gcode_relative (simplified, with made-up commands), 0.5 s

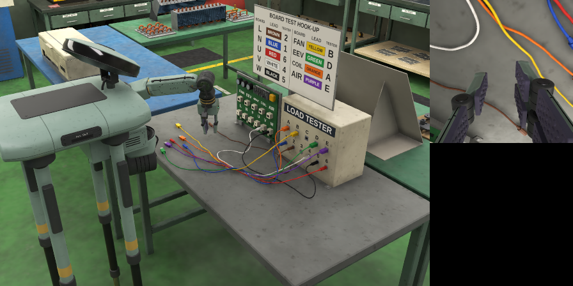R 630 145 961, 15 14 -98, -70 71 -1, 30. Base. Camera -328 -1395 1900, 47 74 -49, 84 -54 -2

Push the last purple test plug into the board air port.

G91 G1 X-90.0 Y80.1 Z-13.8 A-0.2 B0.0 C27.6 S29.7
